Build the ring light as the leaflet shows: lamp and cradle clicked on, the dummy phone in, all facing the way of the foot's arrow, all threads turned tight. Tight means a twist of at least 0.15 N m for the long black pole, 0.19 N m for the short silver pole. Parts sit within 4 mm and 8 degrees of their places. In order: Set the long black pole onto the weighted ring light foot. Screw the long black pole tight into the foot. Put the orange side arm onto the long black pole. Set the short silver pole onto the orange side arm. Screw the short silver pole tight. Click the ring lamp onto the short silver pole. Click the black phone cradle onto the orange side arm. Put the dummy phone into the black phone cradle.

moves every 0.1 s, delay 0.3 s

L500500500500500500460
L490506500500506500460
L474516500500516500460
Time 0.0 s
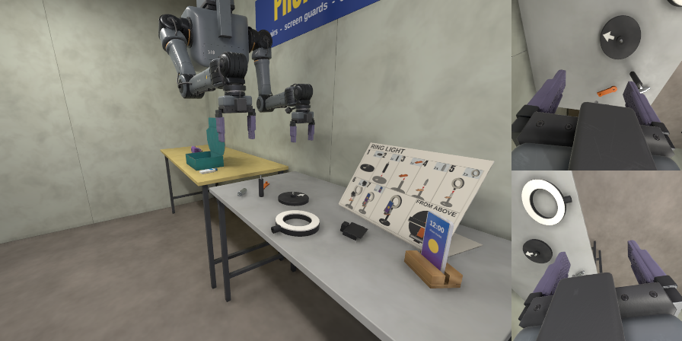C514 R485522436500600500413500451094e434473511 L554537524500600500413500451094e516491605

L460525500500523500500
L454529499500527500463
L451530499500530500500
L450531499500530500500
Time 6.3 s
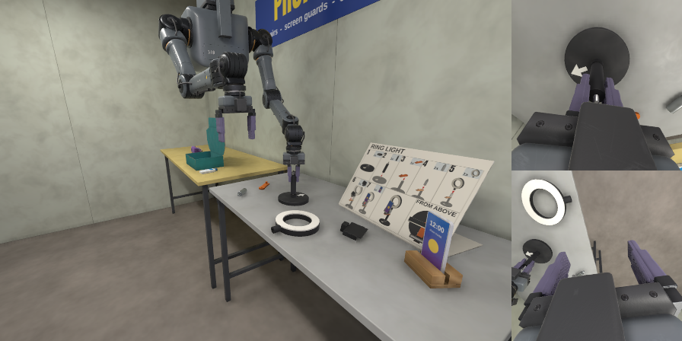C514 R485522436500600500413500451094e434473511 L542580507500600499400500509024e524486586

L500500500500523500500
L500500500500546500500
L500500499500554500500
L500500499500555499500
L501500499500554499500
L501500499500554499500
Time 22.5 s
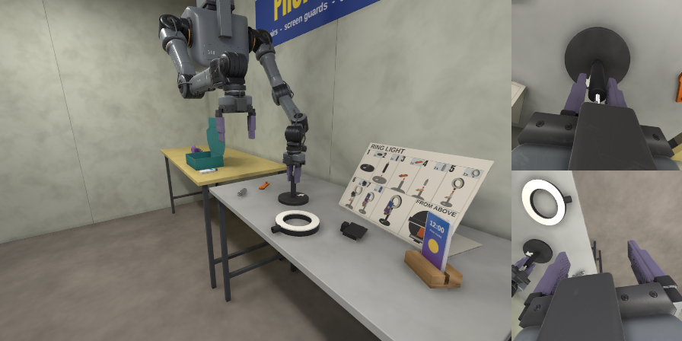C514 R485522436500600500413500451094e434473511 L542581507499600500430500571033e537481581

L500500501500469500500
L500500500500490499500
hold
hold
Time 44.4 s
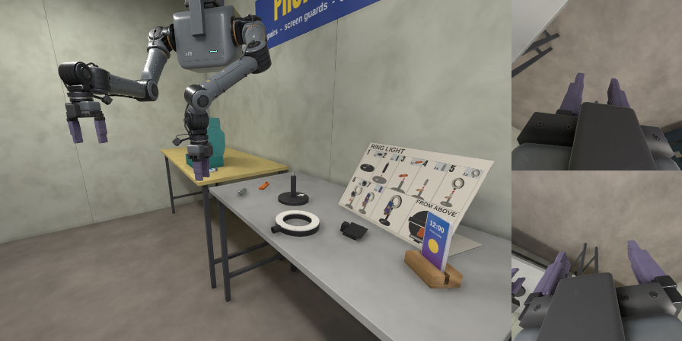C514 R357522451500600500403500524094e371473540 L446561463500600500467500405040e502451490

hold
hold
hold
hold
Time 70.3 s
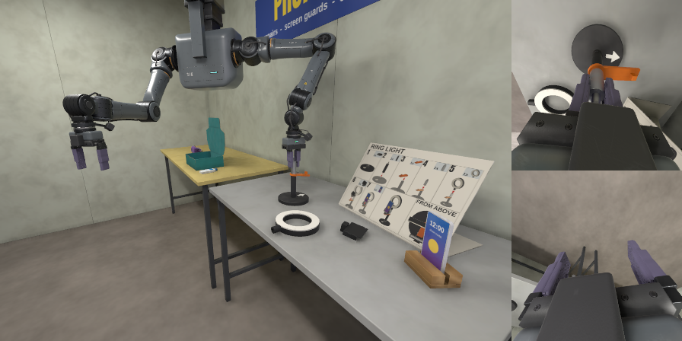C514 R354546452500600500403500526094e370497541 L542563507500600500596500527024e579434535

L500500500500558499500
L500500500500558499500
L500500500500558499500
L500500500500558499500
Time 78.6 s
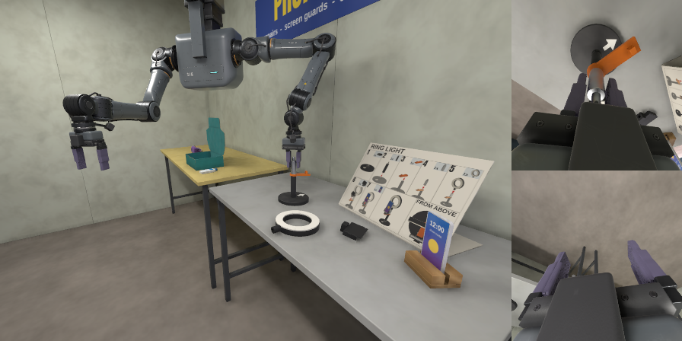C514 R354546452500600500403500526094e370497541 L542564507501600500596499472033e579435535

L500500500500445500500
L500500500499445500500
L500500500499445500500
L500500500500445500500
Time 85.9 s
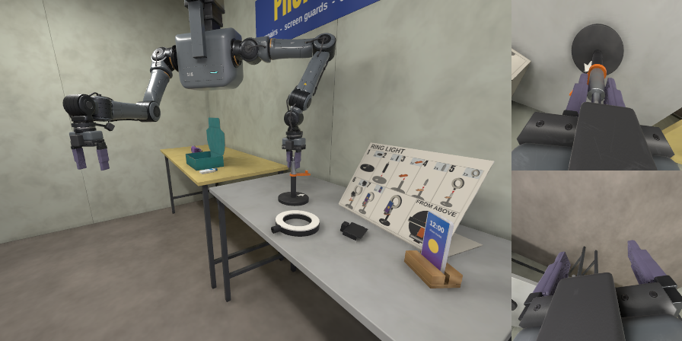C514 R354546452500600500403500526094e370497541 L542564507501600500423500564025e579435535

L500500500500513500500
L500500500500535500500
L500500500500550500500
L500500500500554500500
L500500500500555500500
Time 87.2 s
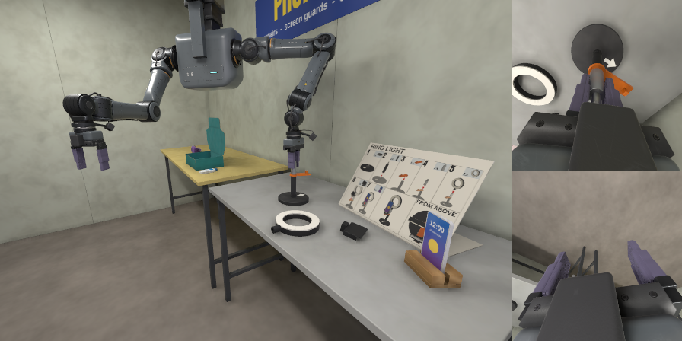C514 R354546452500600500403500526094e370497541 L542564507500600500576500565024e579435535

L500500500500555499500
L501500500500555499500
L501500500500556499500
L501500500500556499500
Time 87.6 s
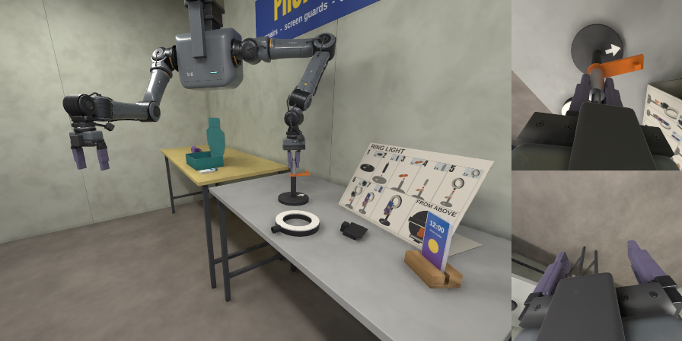C514 R354546452500600500403500526094e370497541 L542564507500600500599500486024e579435535

L501500500500555499500
L501500500500555499500
L501500500500555499500
L501500500500542499500
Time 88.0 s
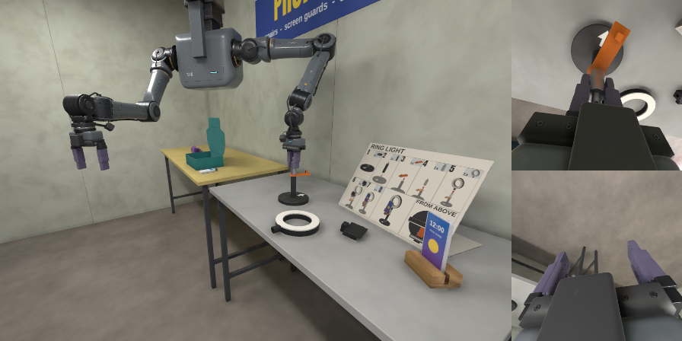C514 R354546452500600500403500526094e370497541 L542564507500600500554500416024e579435535

L501500500500519499500
L501500500500505499500
hold
hold
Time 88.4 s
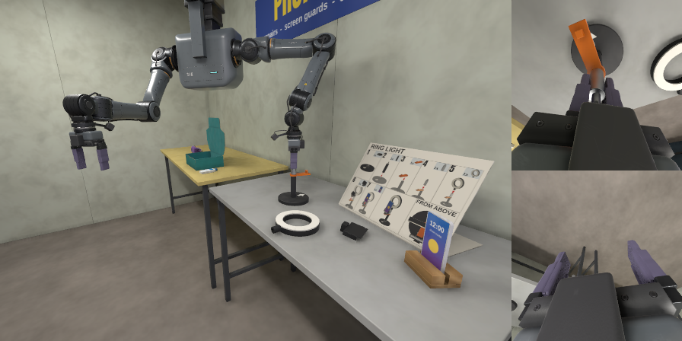C514 R354546452500600500403500526094e370497541 L542564507500600500481500402024e579435535

L501500500500500499510
L500500500500500499509
hold
hold
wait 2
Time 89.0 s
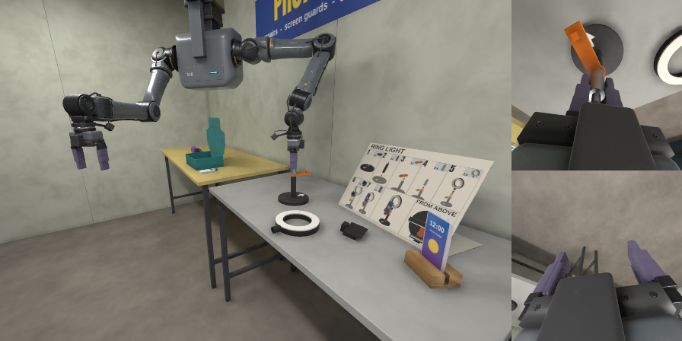C514 R354546452500600500403500526094e370497541 L542564507500600500476500403024e579435535

L500499500500487500500
L500499500499464500500
L500500499499450500500
L500501500500446500500
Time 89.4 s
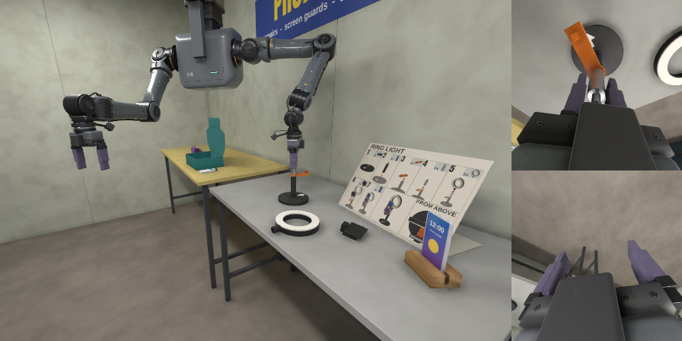C514 R354546452500600500403500526094e370497541 L542564507500600500476500403033e579435535

L500500500500445500500
L500500500500445500500
L500500500500445500500
L500500500499445500500
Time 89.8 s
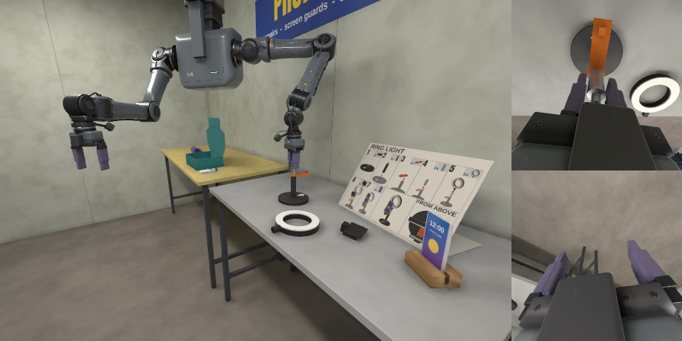C514 R354546452500600500403500526094e370497541 L542564507501600500542500409033e579435535

L500500500499444500500
L500500500500445500500
L500500500500445500500
L500500500500445500500
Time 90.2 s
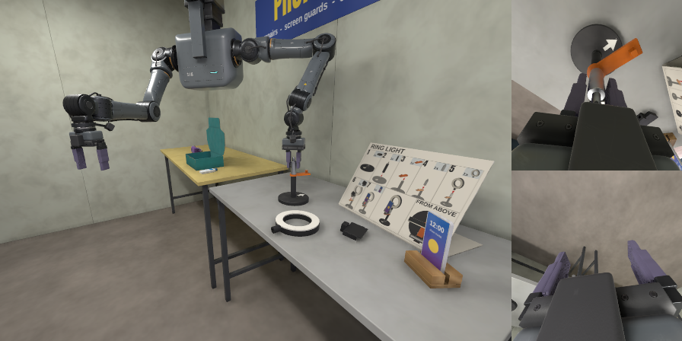C514 R354546452500600500403500526094e370497541 L542564507501600500596499472033e579435535

L500500501500445500500
L500500500499445500500
L500500500499445500500
L500500500500445500500
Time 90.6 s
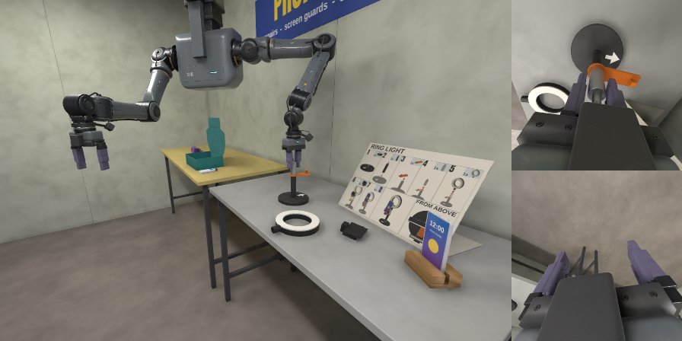C514 R354546452500600500403500526094e370497541 L542564507501600500584499554033e579435535

L500500500500445500500
L500500500500445500500
L500500500500445501500
L500500500500445500500
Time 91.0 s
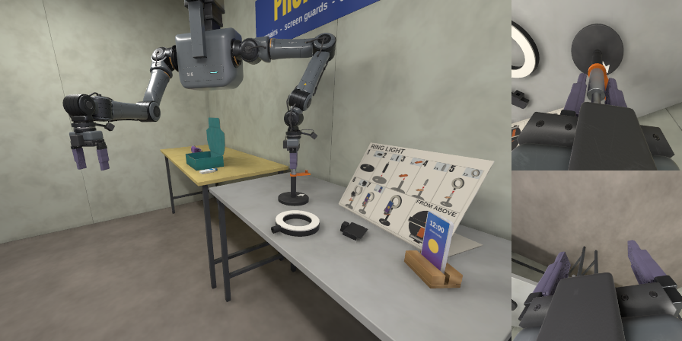C514 R354546452500600500403500526094e370497541 L542564507501600500515500599033e579435535

L500500500500458500467
L500500500500480500500
L501500500500495500500
hold
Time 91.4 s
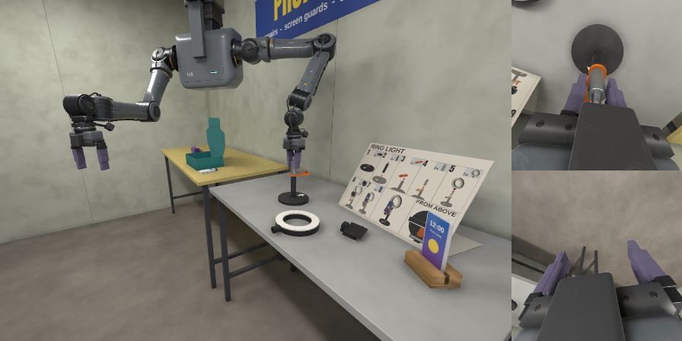C514 R354546452500600500403500526094e370497541 L542564507501600500435500576033e579435535

L500500500
hold
L500500500500513500500
L500500500500536500500
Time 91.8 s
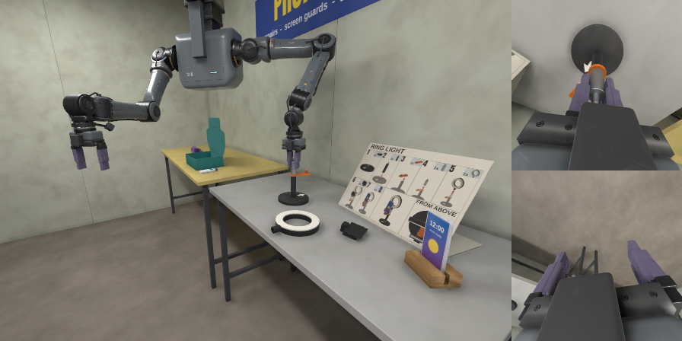C514 R354546452500600500403500526094e370497541 L542564507500600500423500564024e579435535

L500500500500550500500
L500500500500554500500
L500500500500555500500
L500500500500555500500
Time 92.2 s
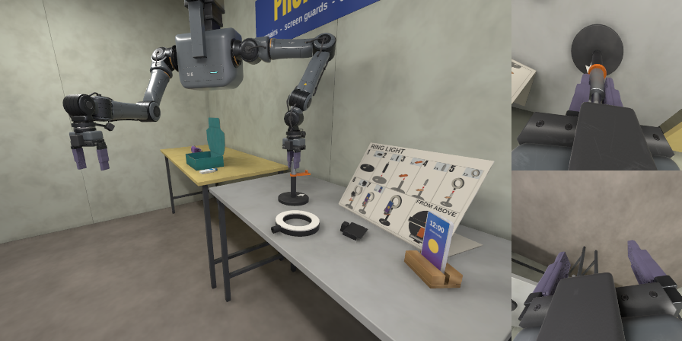C514 R354546452500600500403500526094e370497541 L542564507500600500442500581024e579435535

L500500500500555500500
L500500500500555500500
L500500500500555499500
L500500500500555499500
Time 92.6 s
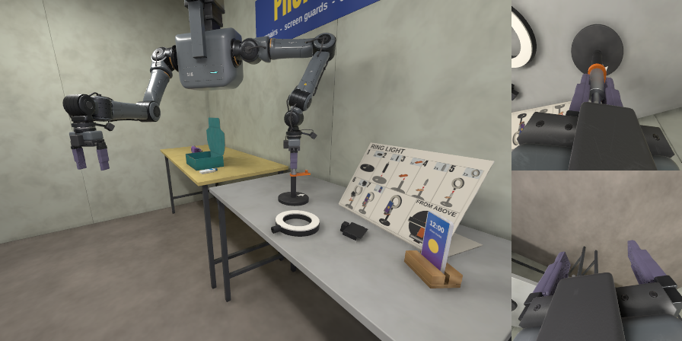C514 R354546452500600500403500526094e370497541 L542564507500600500522500598024e579435535

L500500500500556500500
L500500500500555499500
L500500500500555499500
L500500500500555500500
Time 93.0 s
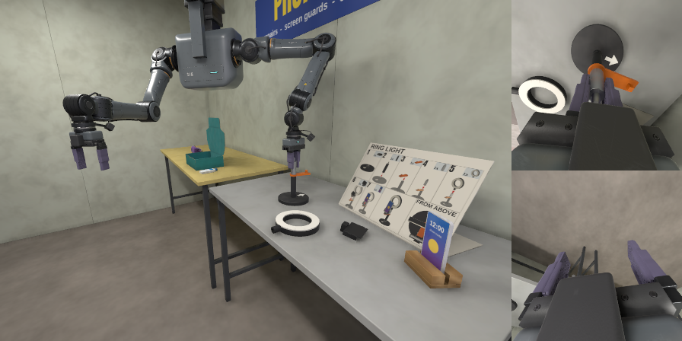C514 R354546452500600500403500526094e370497541 L542564507500600500588500548024e579435535

L500500500500555499500
L500500500500555499500
L500500500500555499500
L500500500500555499500
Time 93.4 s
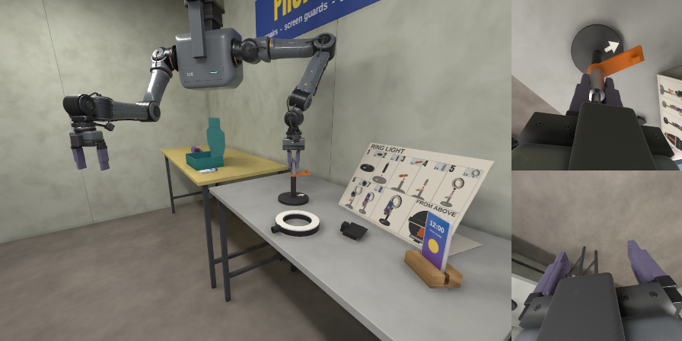C514 R354546452500600500403500526094e370497541 L542564507500600500594500465024e579435535

L500500500500555499500
L500500500500556499500
L500500500500543499500
L500500500500520499500
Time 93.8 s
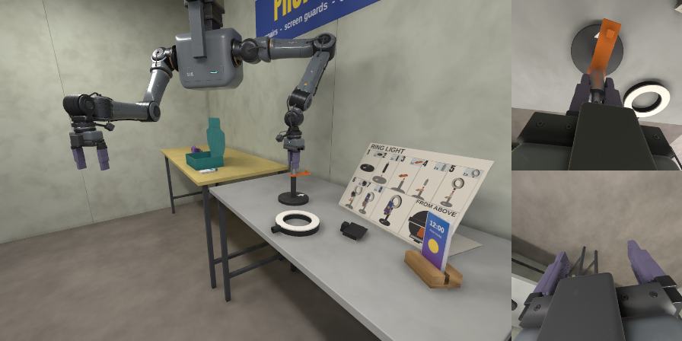C514 R354546452500600500403500526094e370497541 L542564507500600500536500407024e579435535

hold
hold
L500500500500500499522
hold
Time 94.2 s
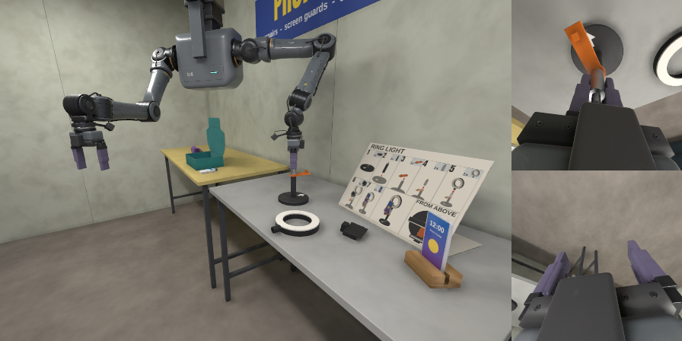C514 R354546452500600500403500526094e370497541 L542564507500600500477500403024e579435535

hold
hold
L500500499
hold
L500500500500496500500
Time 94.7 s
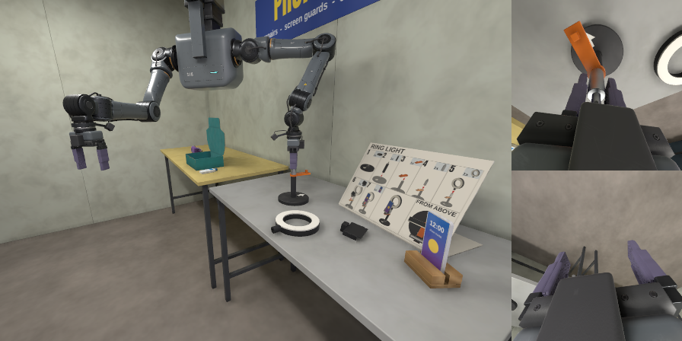C514 R354546452500600500403500526094e370497541 L542564507500600500476500403038e579435535

L500500500500481500500
L501500500500464500500
L500500500499456500500
L503500501499459500500
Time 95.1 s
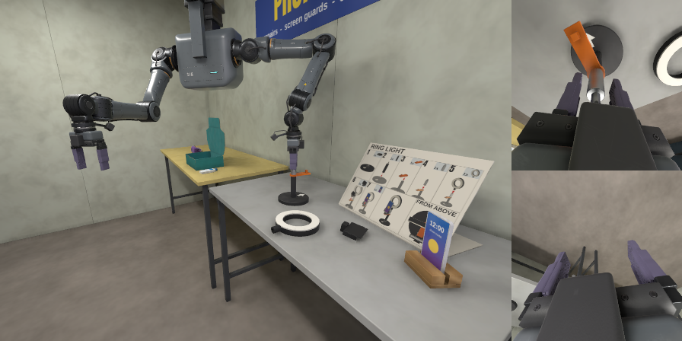C514 R354546452500600500403500526094e370497541 L542564507501600500479500402046e579436535

L517500508500475500500
L532501515
L534507516500499500500
L527514513
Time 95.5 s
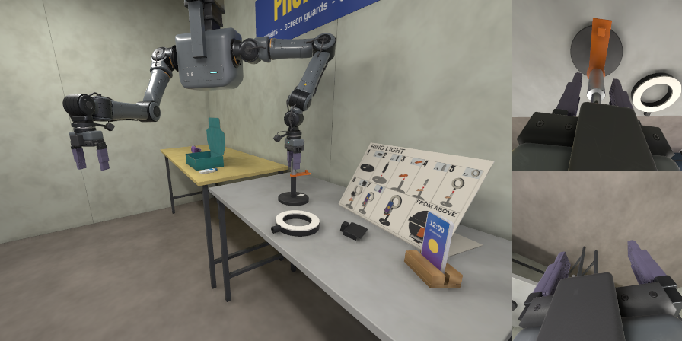C514 R354546452500600500403500526094e370497541 L542564507501600500537499407046e579435535

L515521508
L505523503500500500477
L501515501
hold
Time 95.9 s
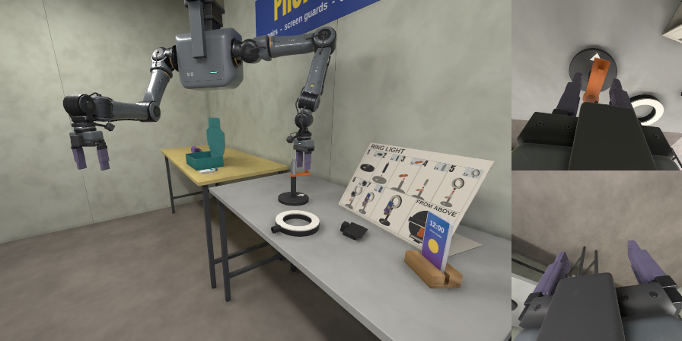C514 R354546452500600500403500526094e370497541 L555568513501600500544500410046e579429535

hold
hold
L499500500
L499500500500500500512
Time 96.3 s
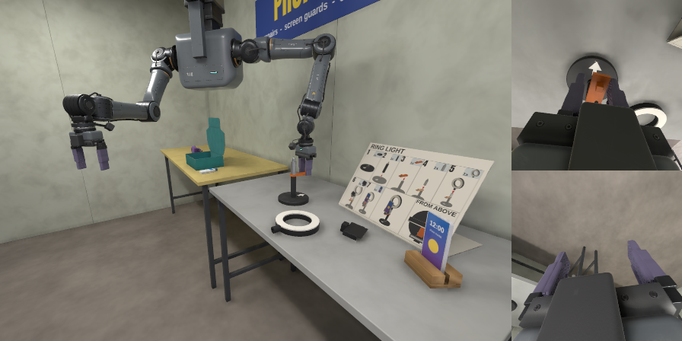C514 R354546452500600500403500526094e370497541 L557574514501600500544500410030e579435536

hold
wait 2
L500500500
hold
L499497500
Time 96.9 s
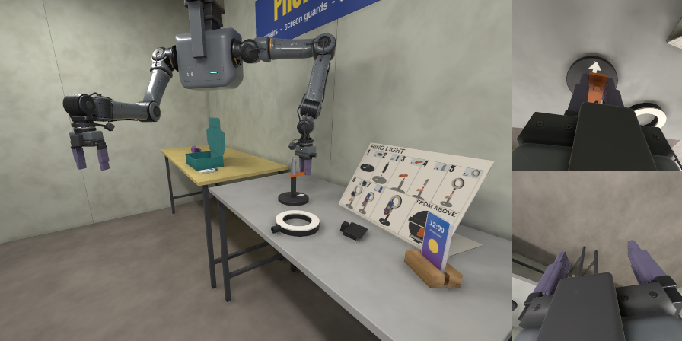C514 R354546452500600500403500526094e370497541 L557574514501600500544500410027e579436536

L492481496
L483468491
L470476484
L460492482500496500500
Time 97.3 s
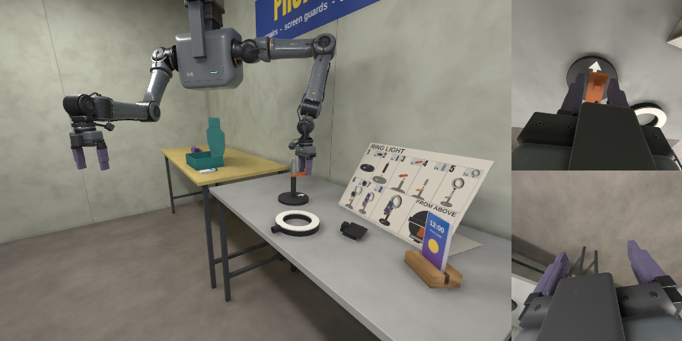C514 R354546452500600500403500526094e370497541 L556574514501600500544500410038e579435536

L471500488500476501500
L491500495500454500500
L501500499500444500500
L500501500499442500500
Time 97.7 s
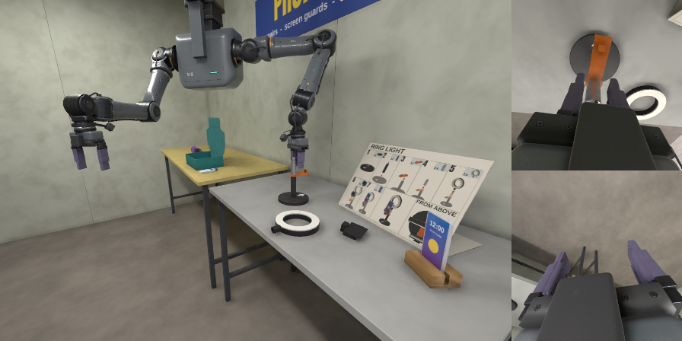C514 R354546452500600500403500526094e370497541 L544564508501600500546500411038e579433535

L500500501500442500500
L500500500500442500500
L500500499499442500500
L500500500499442500500
